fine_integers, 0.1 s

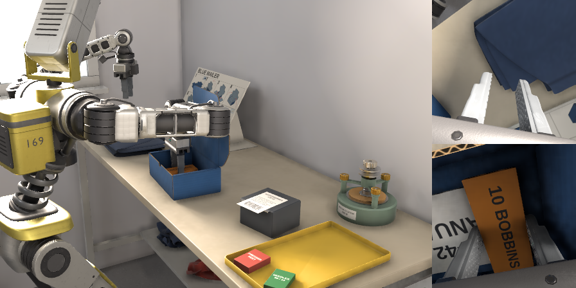R 419 -53 26, 0 0 -100, 33 94 0, 49. L 462 281 226, 1 -1 -100, 86 52 0, 30. Base. Camera -563 -1255 612, 66 68 -31, 72 -70 0
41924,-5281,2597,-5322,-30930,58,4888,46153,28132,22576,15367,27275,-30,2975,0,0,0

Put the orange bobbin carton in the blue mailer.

41912,-5295,2570,-5326,-30933,54,6388,46147,28138,22575,15365,27276,-31,2975,-1,-4,0
